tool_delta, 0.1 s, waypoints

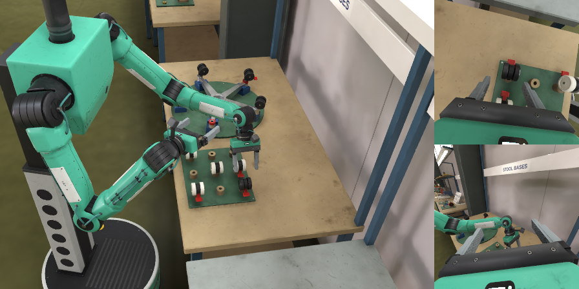R -23 895 1107, 57 7 82, 81 -19 -55, 110. L 154 1215 1248, 9 91 -41, -98 0 -21, 72. Base. Camera 1329, 2 66 75, 100 -3 0

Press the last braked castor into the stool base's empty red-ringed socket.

R500500500500500500500 L513507513499500503500 B500500500
